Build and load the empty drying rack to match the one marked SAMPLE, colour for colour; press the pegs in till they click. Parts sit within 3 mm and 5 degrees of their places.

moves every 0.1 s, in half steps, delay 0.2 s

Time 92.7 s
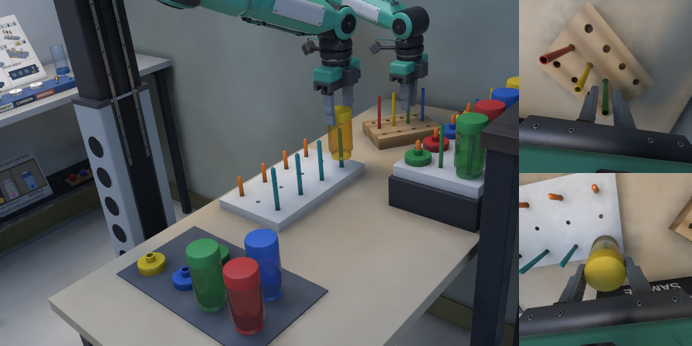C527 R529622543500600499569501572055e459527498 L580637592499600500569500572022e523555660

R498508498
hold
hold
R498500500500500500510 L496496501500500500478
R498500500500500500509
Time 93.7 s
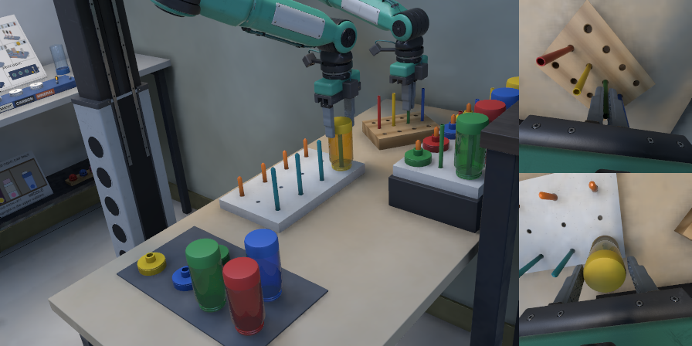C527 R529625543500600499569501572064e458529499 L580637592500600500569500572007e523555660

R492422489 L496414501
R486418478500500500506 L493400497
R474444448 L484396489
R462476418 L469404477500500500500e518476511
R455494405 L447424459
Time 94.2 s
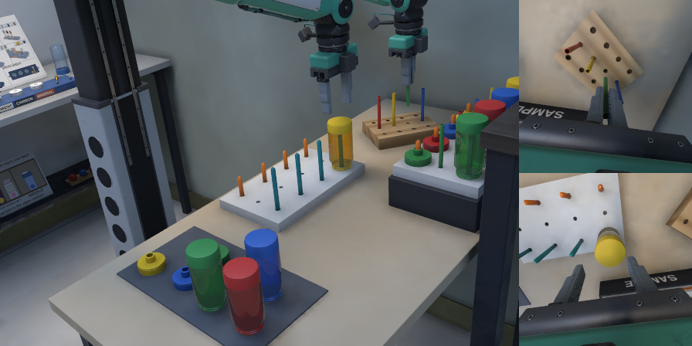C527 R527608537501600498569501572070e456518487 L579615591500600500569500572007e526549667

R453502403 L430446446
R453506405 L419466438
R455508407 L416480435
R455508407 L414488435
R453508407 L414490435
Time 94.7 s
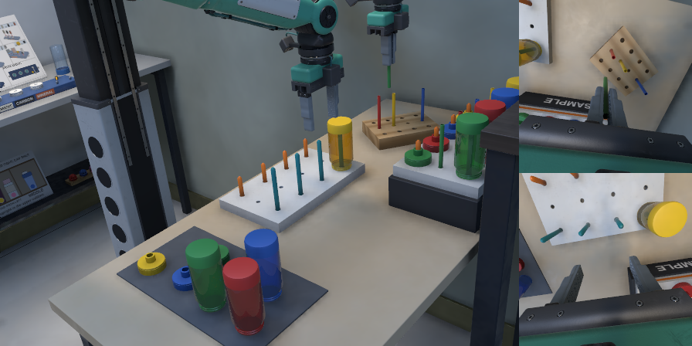C527 R515609511501600499569500572070e442515468 L561601576500600500569500572007e526551663

R453506407 L414492435
R455506405 L414492435
R455508405502500500500 L414492433
R455508407 L414492433
R453506407 L416492435
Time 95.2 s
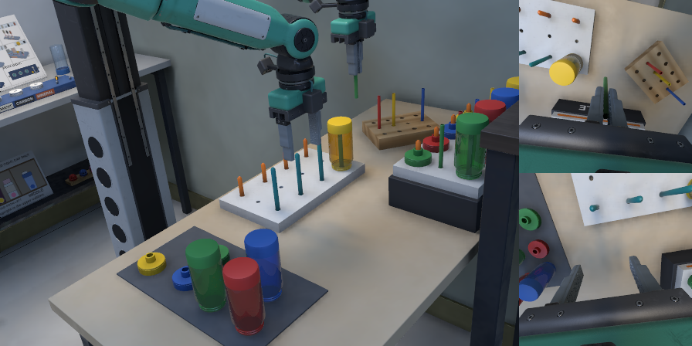C527 R503611485501600500569500572070e425513455 L537599558500600500569500572007e522559649

R455506407 L416492437
R455508407 L414494437
R456510409 L414494437
R456514411 L416492435
R458518412 L416492435
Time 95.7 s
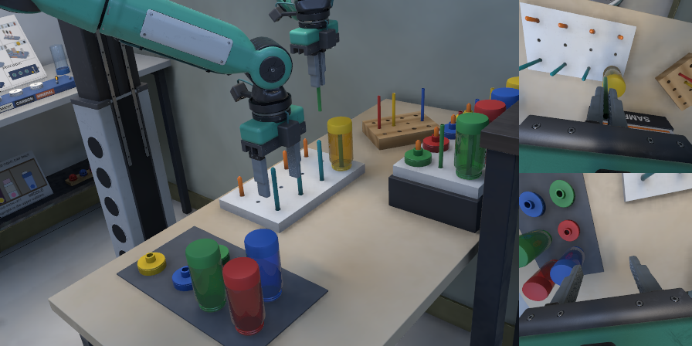C527 R491614458501600500569499572070e410512448 L514598540500600500569500572007e514566630

R465524427 L416494437
R476526450 L417498439
R487518476 L417508439
L421522442e460502439
L431544450e463502454
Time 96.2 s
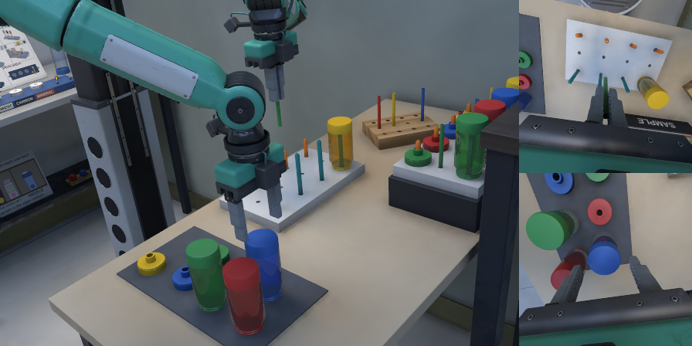C527 R483621441501600500569499572070e404515447 L491598521500600500569500572007e503569610

R501496504 L446568462
L470588479
L489598494
L498590502
L503570504
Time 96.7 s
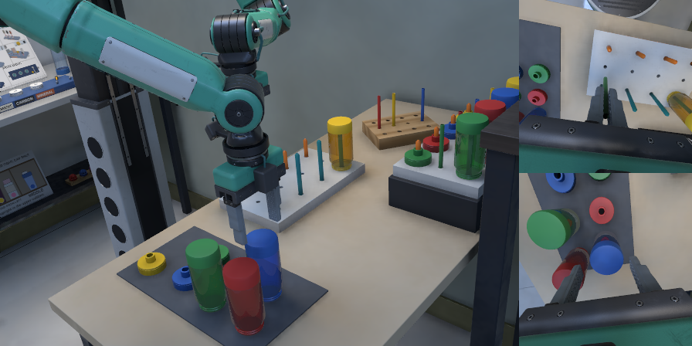C527 R483621441501600500569499572070e405515447 L478618512500600500569500572007e493571603

L503538504
L501510504
L501500504
hold
hold
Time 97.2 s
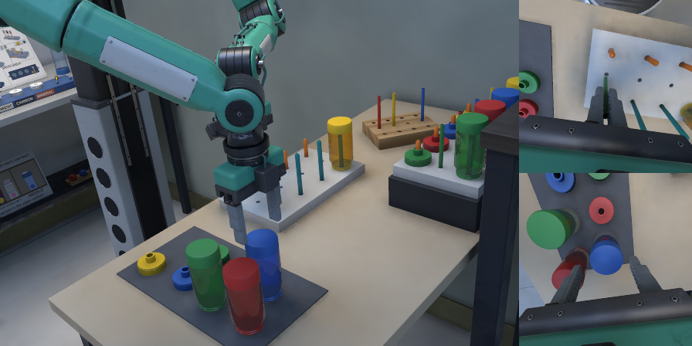C527 R483621441501600500569500572070e405515447 L478628512500600500569500572007e491572604

hold
R501496504 L501498504
R501496506 L503498506
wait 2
R501498504
hold
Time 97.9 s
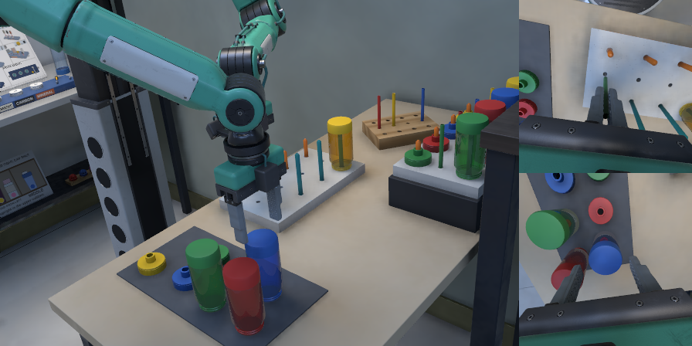C527 R483620441501600500569500572070e405514447 L479628512500600500569500572007e491572605

R499500504 L499506504
R498508502 L500522502
R498520502 L500534502
R499536504 L500530502
R499542504 L498522502
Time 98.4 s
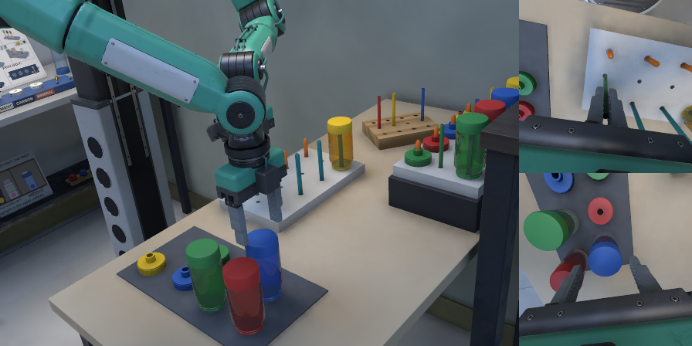C527 R483623441501600500569500572070e406516448 L479632512500600500569500572007e490573605

R500530502 L498520502
R500516502 L498520502
R498506502 L498514502
R499500504 L500510502
hold
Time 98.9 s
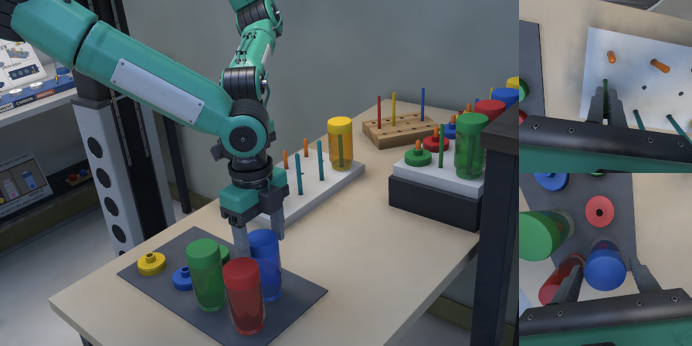C527 R483631441501600500569499572070e408521451 L479638512500600500569500572007e489573604

hold
hold
R500498502500500500460 L500502502500500500513
R498496502500500500460
R499496504498500500460
R499496504498500500490
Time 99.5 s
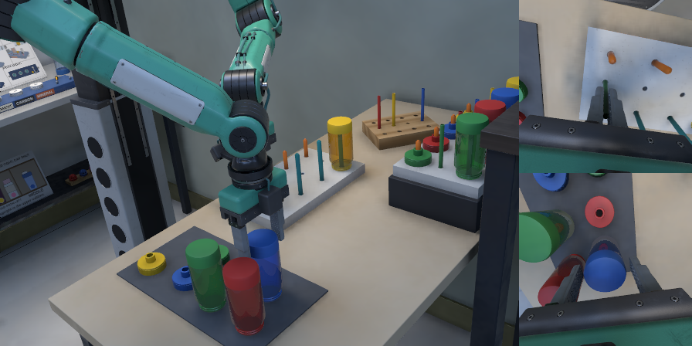C527 R483631441501600500569499572057e408521451 L479639512500600500569500572020e489573604

R501496504500500500490 L499488504
R500498502500500500490 L499464504e515494501
R501490506 L501436504e520492500
R503468514 L503414504e522492498
R510450529e500466488 L511410514
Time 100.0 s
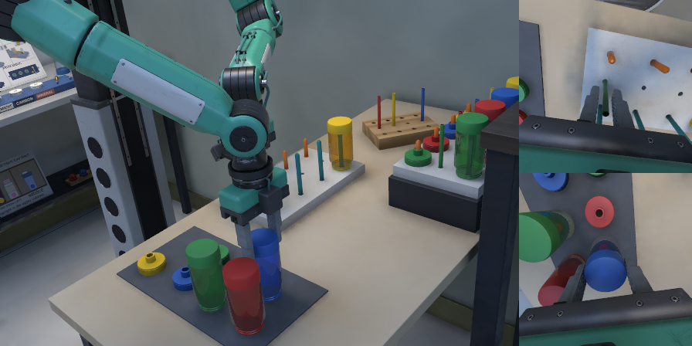C527 R483631442500600500569500572055e408520451 L479634512500600500569500572020e491572605

R519444557 L539434541500500500500
R528446582 L564464565
R534450593 L576486575
R534454593 L578494575
R532458592 L578498575
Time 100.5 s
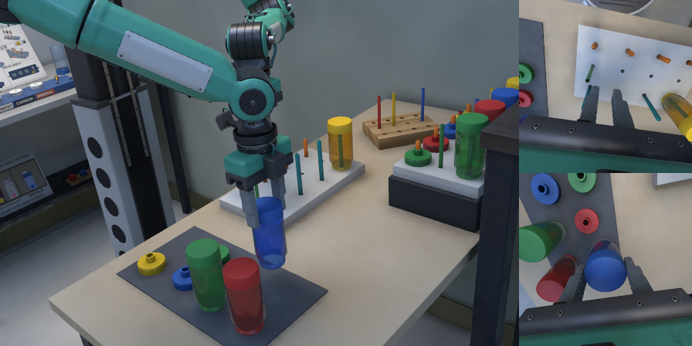C527 R488618456501600499569500572055e411512448 L489617522500600499569501572020e501572617

R530462594 L575498573
R532460594 L573500573e540480570
R534460593 L575500573e540476570
R532462594 L578500575
R532462594 L576500575
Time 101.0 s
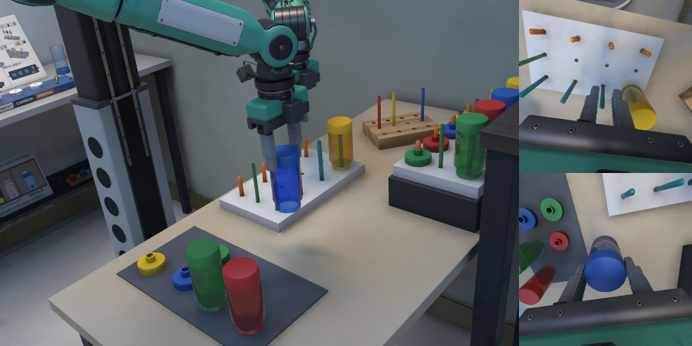C527 R498607481501600499569500572055e421509452 L510617542500600500569500572020e512567637

R532460594 L575500573
R532460594 L573500573
R532462594 L573498571
R532466594 L575498571
R531476596 L575500573
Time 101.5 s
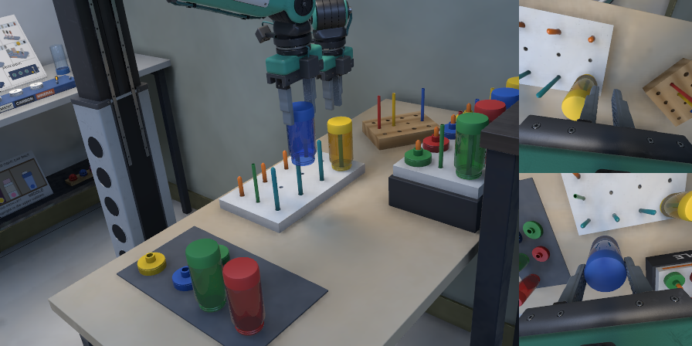C527 R508596507501600499569500572055e436507461 L532617562500600500569501572020e518560656

R530488590 L573502573
R523512567 L573506571
R514528542 L568510566
R501520518 L555520552
R496504503 L537522535
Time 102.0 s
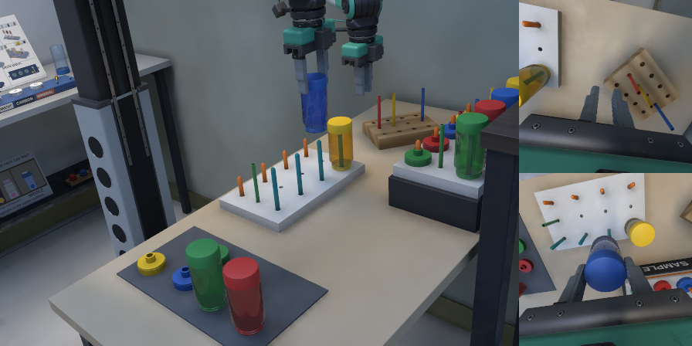C527 R516596530500600499569501572055e449510473 L555619584500600499569501572020e522551670

L516512517
hold
hold
hold
hold
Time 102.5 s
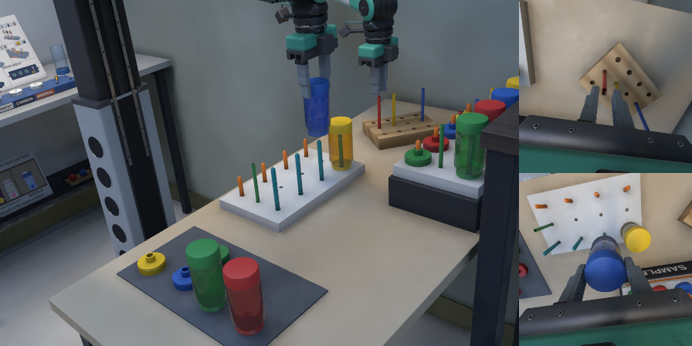C527 R516596530501600499569500572055e449511474 L561623589500600500569500572020e522550672

L496498499
R495498497 L493498495
hold
R495498497
hold
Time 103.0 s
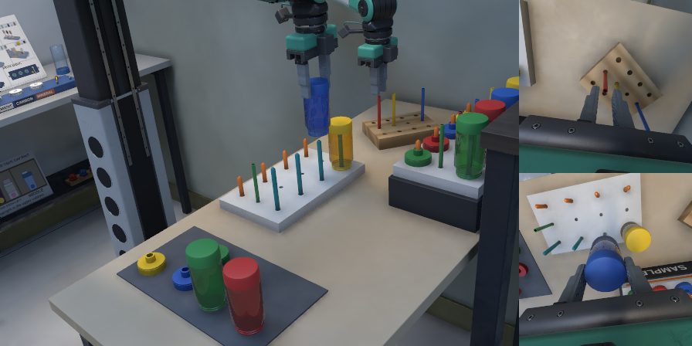C527 R516597530501600499569500572055e449511473 L560623588500600500569500572020e522550672

hold
R498528500 L498512500
R500560498 L498528500
R498578498 L498548500
R498582498 L498560500
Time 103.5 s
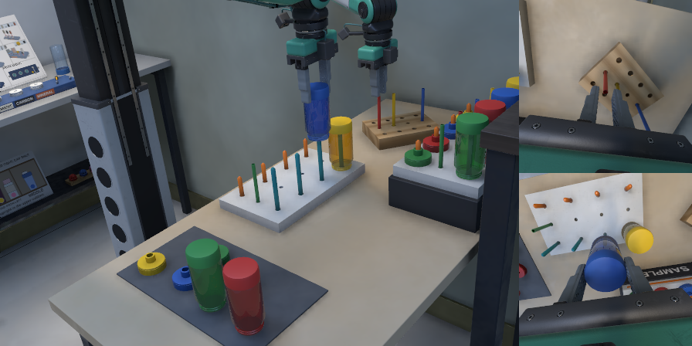C527 R516603530500600499569500572055e449515475 L560626588500600500569500572020e522552671

R498578500 L498550498
R496566499 L498530498
R496546501 L498512500e503500493
R496528501 L496502501
R498516498
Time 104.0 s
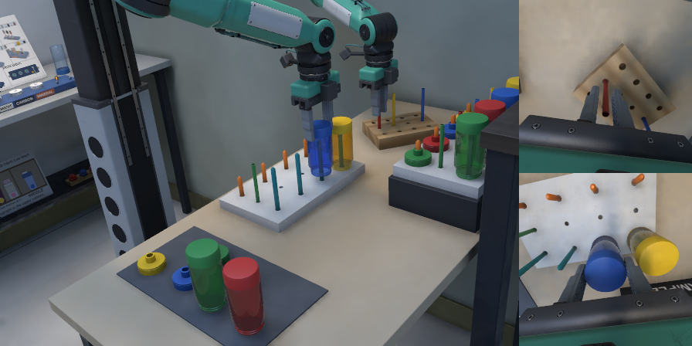C527 R516623530500600499569500572055e449526481 L560638588500600500569500572020e520555668

R498510498
hold
hold
R496500501500500500510 L498496500500500500480
R496500501498500500509
hold
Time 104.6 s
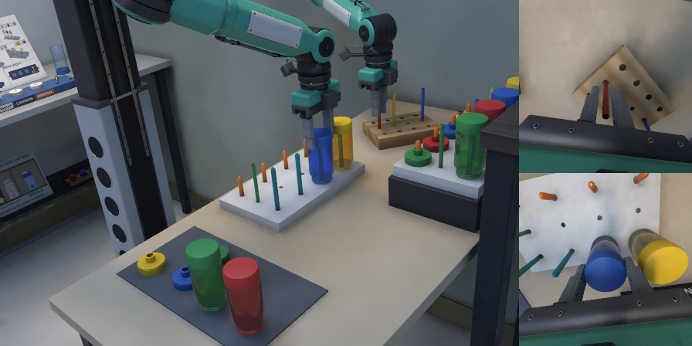C527 R516626530501600499569500572055e449527482 L560638588500600500569500572020e520555668

hold
R498492498 L498494498
R498470498 L496470499
R498442498 L496440501
R492422489 L496414501
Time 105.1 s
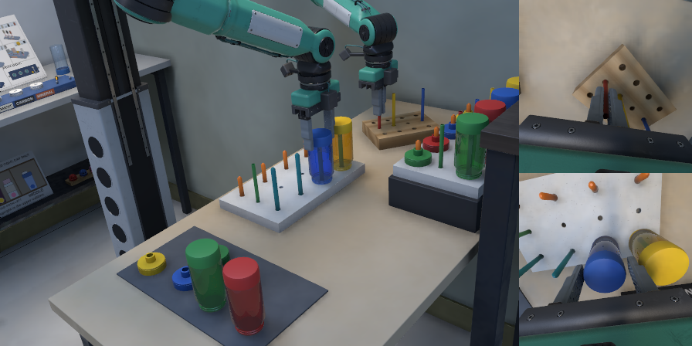C527 R516625530500600498569501572064e449526482 L560636588500600500569500572007e520554669

R485418474502500500506 L493400497
R475442444 L478402482
R465474415 L459414465
R458496400 L441436446
R458502398 L428458435
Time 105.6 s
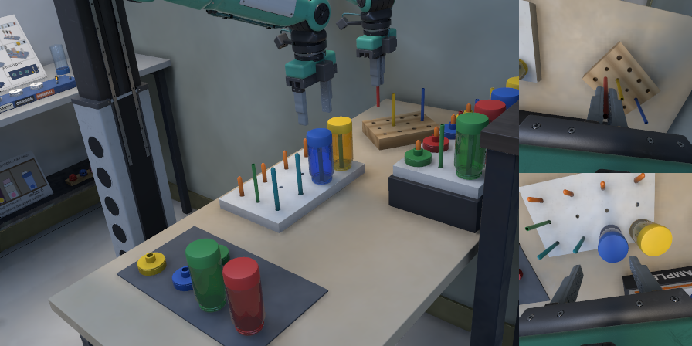C527 R513607521501600499569500572070e442515468 L558613586500600499569500572007e525548672

R458506400 L421478430
R459506402 L419488428
R459506404 L419494428
R459504402 L419496428
R460506400e452486471 L419494428
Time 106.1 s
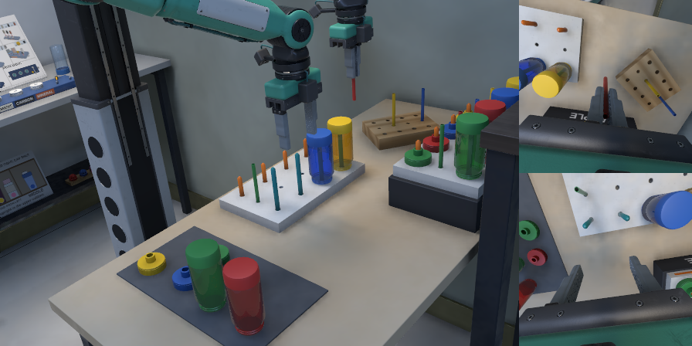C527 R502609493501600499569500572070e425512455 L538604567500600500569500572007e522556657

R460506400 L419494428
R459506404 L421496430
R459506404 L421498430498500500500e477522423
R461506404 L419502430e475518423
R461504404 L421508430
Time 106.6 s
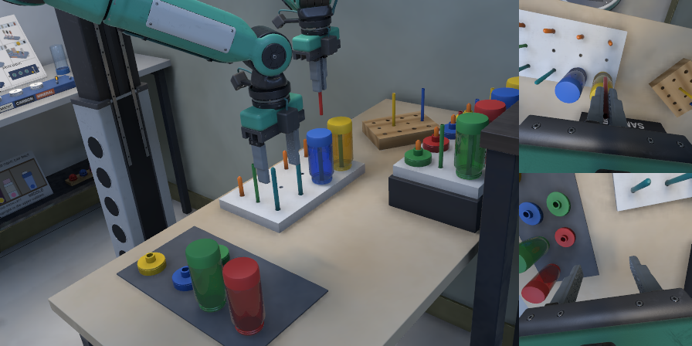C527 R491611465501600500569500572070e410509448 L516603547500600500569500572007e516565637

R459506404 L424522433
R461508404 L429538438
R461510404498502500500 L446564453
R464514409 L466582472
R469522426 L486582489
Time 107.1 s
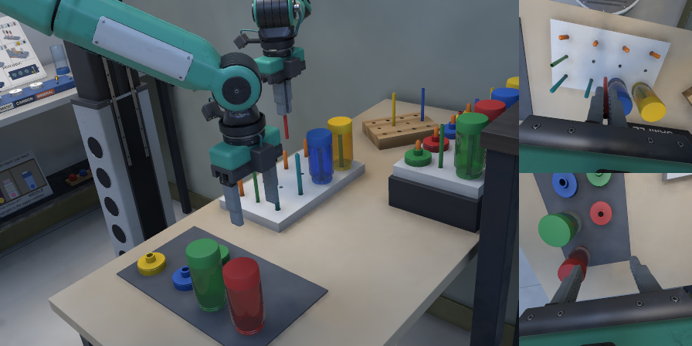C527 R480614437501600500569500572070e400510445 L495610528500600500569501572007e505570619

R478526449 L498570500
R489516474 L501540504
R497504494
hold
hold
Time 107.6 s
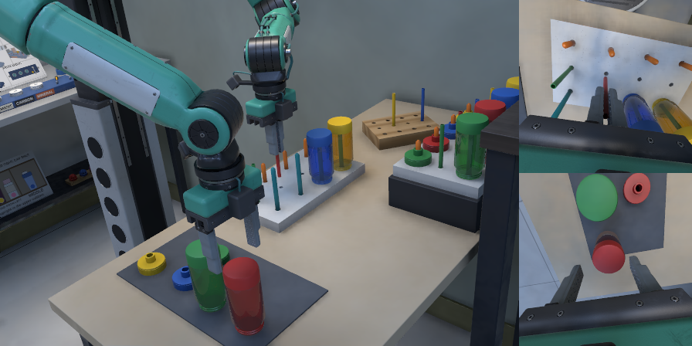C527 R474619422500600500570500572070e399513446 L492628525500600499569501572007e501572619

hold
hold
R501496504 L501498504
R503496506 L503498506
hold
R501496504
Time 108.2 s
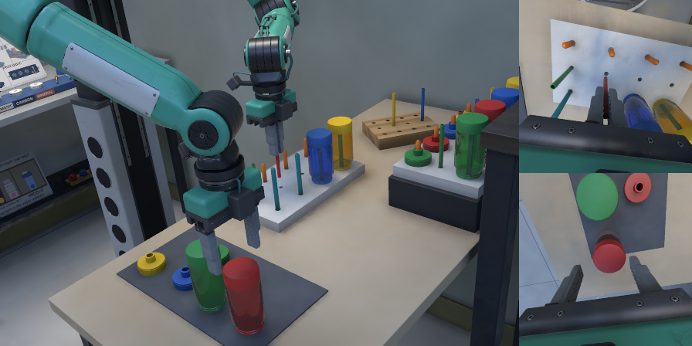C527 R474619422500600499570500572070e399513446 L492628525500600499569501572007e501572619

hold
hold
R501508506 L498518502
R502522510 L498536502
R502538508 L498534502
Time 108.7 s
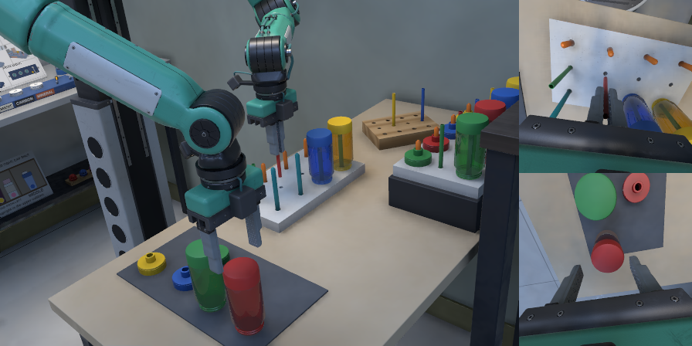C527 R475620422500600499570500572070e400514446 L492629526500600499569501572007e501572619

R501546504 L500524502
R501536504 L501520504
R498522502 L498520502e503498495
R498508502 L498516502
L500512502
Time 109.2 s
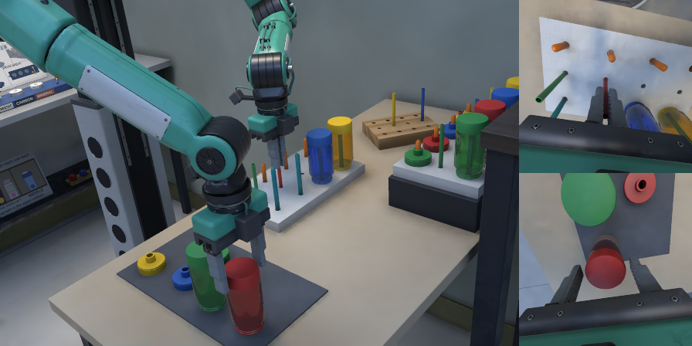C527 R475631423500600500570500572070e404520449 L492638526500600499569501572007e499573619

hold
hold
hold
R500498502500500500460 L501500504500500500513
R501498504500500500460
R499498504500500500460
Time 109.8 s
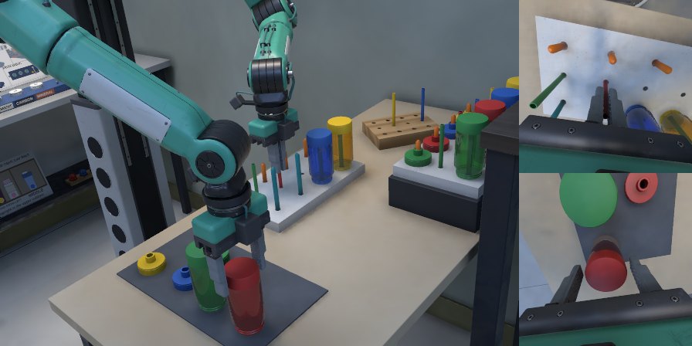C527 R475631423500600499570500572070e404521449 L492639525500600499569501572009e499573618

R499496504500500500490 L498498502
R500484510500500500490 L498484502
R504460520500500500490 L498458502
R510444541 L501430504
R520442570e501460485 L503410506
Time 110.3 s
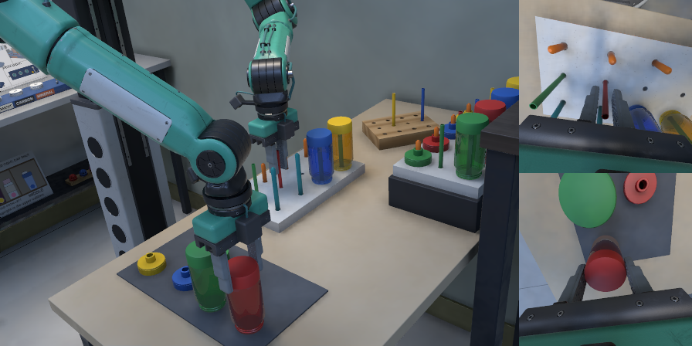C527 R475629424500600500570500572055e402518448 L492637526500600499569501572020e500572619

R525448589 L522414518
R529452596 L550434539
R530456600 L571458553
R528458601 L580478558
R527460599 L581490560
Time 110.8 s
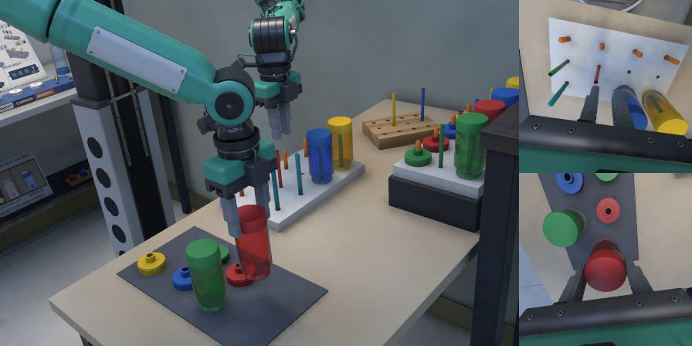C527 R482614444501600499570500572055e403509445 L500616531500600499569501572020e508569626

R527462599 L581496560e539474556
R527460599 L583502561
R527460599 L585502561
R527462599 L581502562
R527460599500498500500 L581500562
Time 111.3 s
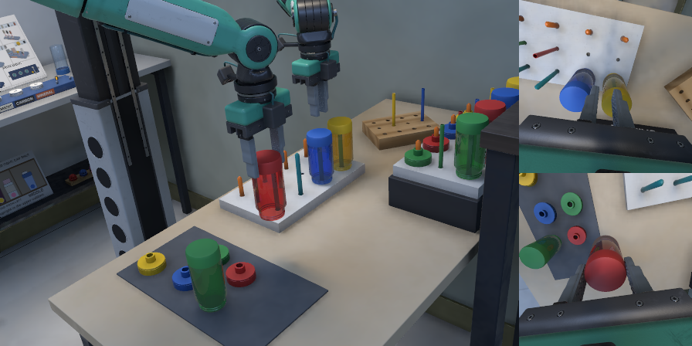C527 R489604471501600499570500572055e412505447 L523615547500600499569501572020e518563642

R527460599 L583500559
R525462599 L583500559
R525470599e561496531 L581500560
R528476601e566498538 L581502560
R523494589e561506539 L581502560
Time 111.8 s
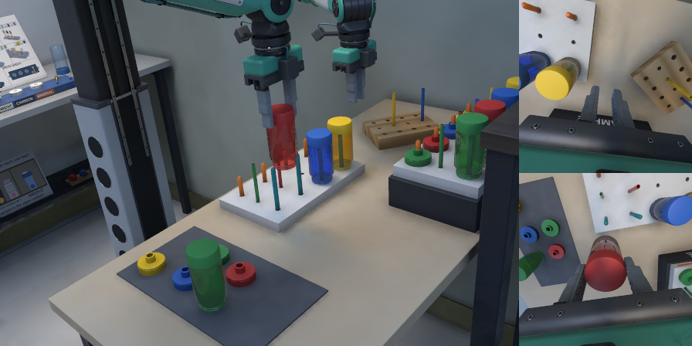C527 R497594499501600499569501572055e426504453 L546616564500600499569501572020e524555656

R517520566e546520536 L580500558
R507528537e525528526 L580500558
R501514514e508516511 L580500556
R496502501e500506502 L578502556
Re500500500 L578506556
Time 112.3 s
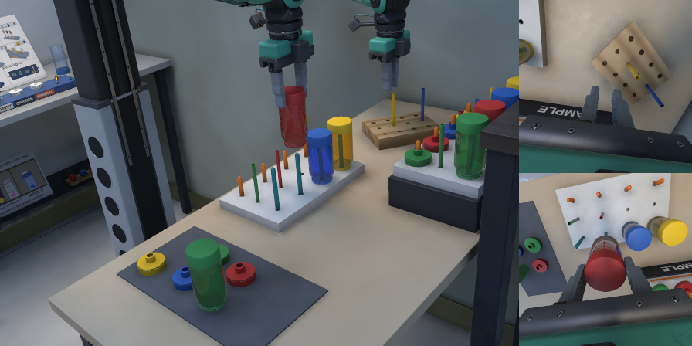C527 R503596517500600499569501572055e437507461 L570617580499600499569501572020e529548663

L571514551
L555524542
L534522526
L512508508
L498498500
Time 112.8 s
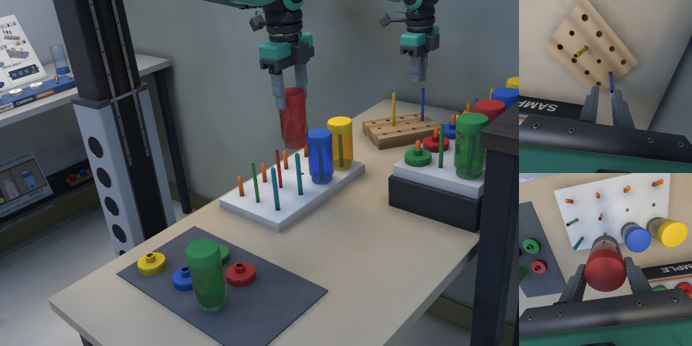C527 R503596517500600499569500572055e437507461 L590622594499600499569501572020e531545664

hold
hold
L498498500
hold
R495500497
